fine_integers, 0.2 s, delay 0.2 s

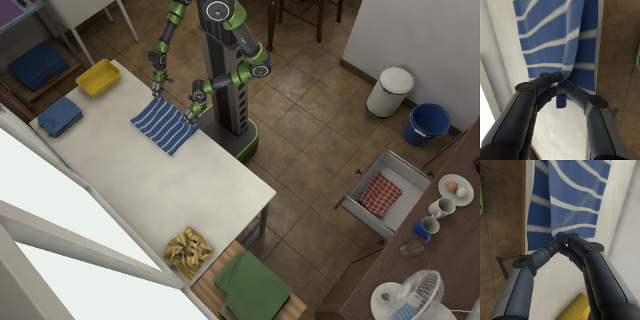R 284 -164 289, 67 22 -71, 68 22 70, 0, tips 0 -3 144, 12 3 147, -12 4 148. L 285 98 290, 69 -15 -70, -69 15 -71, 0, tips 0 5 145, 12 -4 148, -12 -2 147. Base. Camera 753 989 1827, -29 -31 -91, -68 73 -3
28356,-16441,28949,15042,20626,8492,0,0,-286,14432,1151,254,14721,-1152,351,14758,28512,9826,28979,-15866,19651,-8202,0,0,524,14550,1152,-436,14811,-1152,-196,14656,0,0,0

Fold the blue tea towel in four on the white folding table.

27072,-16457,27601,15040,20647,8484,47,0,2254,12826,1151,-1912,13475,-1152,-1981,13456,27265,9903,27633,-15875,19682,-8221,0,0,-2164,12887,1152,1984,13456,-1151,1879,13493,1,-5,0
